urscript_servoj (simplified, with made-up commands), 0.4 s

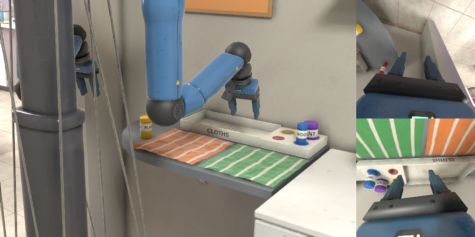R joints 13 -7 122 8 -90 -16, 467 -276 126, 44 3 -90, -8 100 0, 66. L joints 18 -15 133 5 -101 -16, 376 289 135, 31 1 -95, 0 100 1, 48. Torso joints 775. Base. Camera -963 -854 569, 83 48 -29, 50 -86 1
right: servoj([0.2290, -0.1168, 2.1294, 0.1333, -1.5772, -0.2814])
right: rq_move(76)
left: servoj([0.3080, -0.2622, 2.3290, 0.0897, -1.7664, -0.2761])
left: rq_move(124)
set_torso([0.775])
set_base([0.000, 0.000, 0.0000])

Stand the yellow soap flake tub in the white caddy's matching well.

right: servoj([-0.0856, -0.2153, 2.2041, 0.0457, -1.5381, -0.0907])
